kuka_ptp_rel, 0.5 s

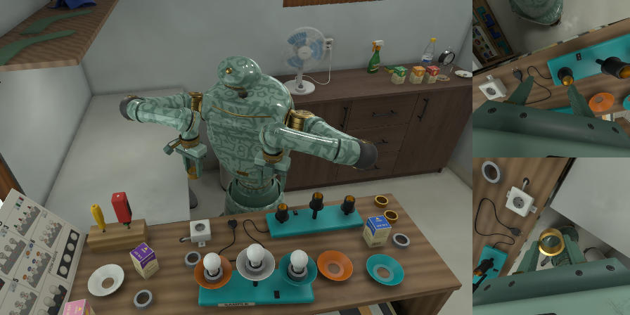R joints 127 24 -87 106 -109 118 -124, 457 -64 203, 1 -1 -100, -23 -97 1, 47. L joints 120 55 -79 128 -115 128 -150, 407 216 185, 0 0 -100, 0 100 0, 67. Torso joints 190. Base. Camera 1208 458 949, -72 -33 -61, -40 92 -3

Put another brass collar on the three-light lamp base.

R: PTP_REL {A1 -1.97, A2 0.60, A3 3.04, A4 9.90, A5 0.70, A6 -1.51, A7 -1.04}
R: GRIP(42.0)
L: PTP_REL {A1 0.03, A2 0.05, A3 0.07, A4 0.12, A5 0.05, A6 0.02, A7 0.07}
